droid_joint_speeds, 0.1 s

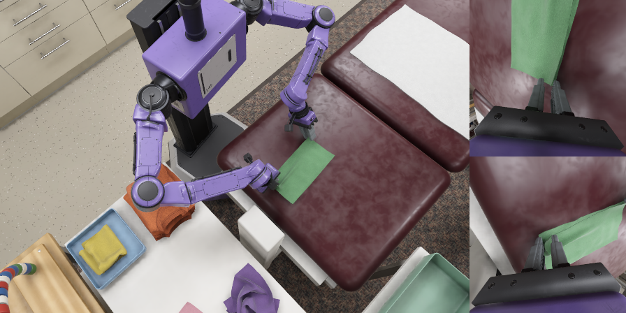R joints 84 59 80 115 -76 -66 81, 472 -146 793, 13 35 -93, 11 92 37, 18. L joints 67 43 93 122 10 97 -42, 481 95 793, 50 -3 -87, -87 6 -50, 18. Torso joints 671. Base. Camera 654 -547 2024, -26 30 -92, 80 60 -4

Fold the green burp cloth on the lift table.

[0.11, 0.00, -0.04, 0.01, 0.11, -0.24, 0.06, 0.81, 0.02, 0.07, -0.03, 0.16, -0.04, 0.07, 0.05, 0.81, 0.000, 0.000, 0.000, 0.00]
